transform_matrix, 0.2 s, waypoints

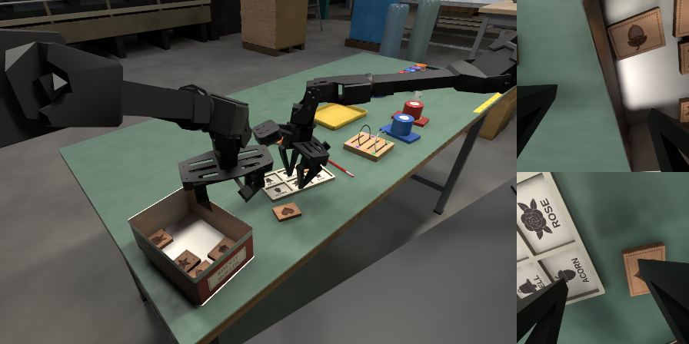R 423 -2 64, 2 15 -99, -99 14 0, 51. L 384 182 111, 25 -5 -97, 17 98 0, 65. Camera -10 339 474, 71 -40 -58, -51 -86 -2
right matrix: -0.135 -0.991 0.024 0.423 -0.979 0.137 0.150 -0.002 -0.152 -0.004 -0.988 0.064; gripper: 0.051
left matrix: -0.952 0.174 0.251 0.384 0.167 0.985 -0.046 0.182 -0.255 -0.002 -0.967 0.111; gripper: 0.065

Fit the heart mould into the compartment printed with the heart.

right matrix: -0.149 -0.988 0.035 0.391 -0.966 0.153 0.206 0.035 -0.209 -0.003 -0.978 0.049
left matrix: -0.955 0.167 0.243 0.382 0.163 0.986 -0.037 0.220 -0.246 0.004 -0.969 0.123
